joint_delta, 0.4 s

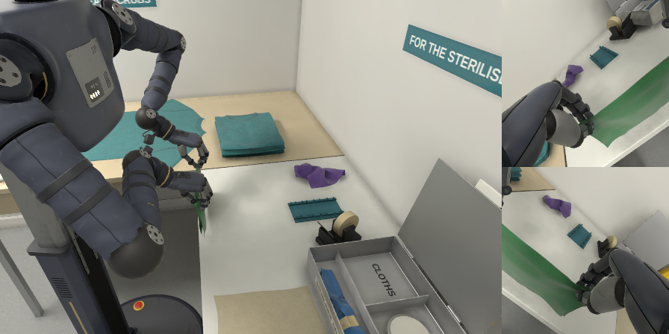R joints 39 14 -109 116 -16 -90 91, 294 69 991, 19 7 -98, 91 36 21, 0, tips 16 39 124, 21 52 126, 4 52 125, -13 47 122, -27 50 110. L joints 35 69 -121 135 -42 -81 119, 247 263 991, 20 2 -98, -98 -9 -20, 1, tips 15 -41 122, 21 -55 124, 4 -57 124, -13 -53 122, -28 -55 109. Torso joints 937. Base. Camera 496 -663 1611, -6 83 -56, 100 6 -1

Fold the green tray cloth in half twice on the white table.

R488511503529560479489500t501506498i500496498m500499499r500500500l500501500 L491479492522557489478499t500498499i500501499m500500500r500500500l500500500 B500500500
